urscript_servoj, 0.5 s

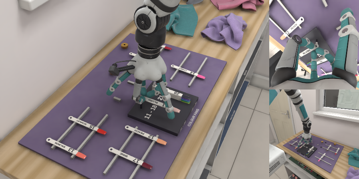R joints -2 44 110 16 25 83, 546 48 66, 1 12 -99, -8 -99 -12, 11, tips 0 -13 133, 98 -32 141, 8 10 132, -9 12 131, -97 -32 141. Torso joints 753. Base. Camera 301 686 713, 30 -68 -67, -92 -40 1
servoj([-0.0377, 0.7735, 1.9257, 0.2727, 0.4434, 1.4457])
rq_move(237)
set_thumb([0.000, -0.013, 0.133])
set_index([0.098, -0.032, 0.141])
set_middle([0.008, 0.010, 0.132])
set_ring([-0.009, 0.012, 0.131])
set_little([-0.097, -0.032, 0.141])
set_torso([0.753])
set_base([0.000, 0.000, 0.0000])

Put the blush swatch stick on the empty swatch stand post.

servoj([0.0197, 0.7916, 1.9237, 0.5104, 0.4726, 1.1820])
rq_move(242)
set_thumb([0.000, -0.010, 0.131])
set_index([0.097, -0.032, 0.141])
set_middle([0.008, 0.009, 0.132])
set_ring([-0.009, 0.010, 0.130])
